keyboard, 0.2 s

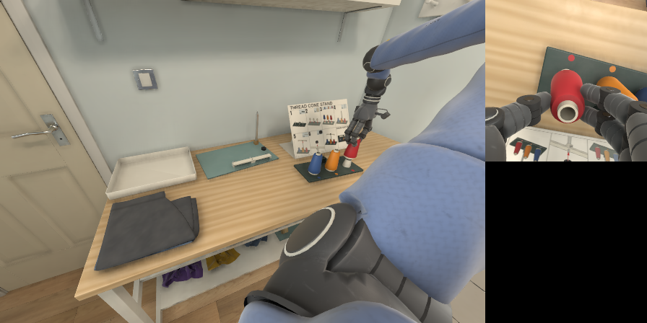R 543 383 759, 0 100 -2, -89 -1 -46, 33, tips 0 -29 176, 15 26 178, -15 27 178. Base. Head -52 33. Camera 1324, 0 55 83, 100 0 0

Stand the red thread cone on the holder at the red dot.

> f30 x15
